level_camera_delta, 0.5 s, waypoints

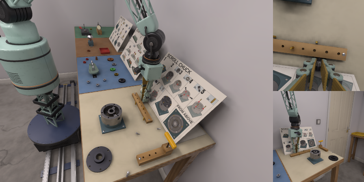R 98 523 603, 0 100 0, -35 0 94, 15. Base. Camera 1419, 6 62 78, 100 -9 0

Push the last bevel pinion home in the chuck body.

R482465499499515500486 B500500500
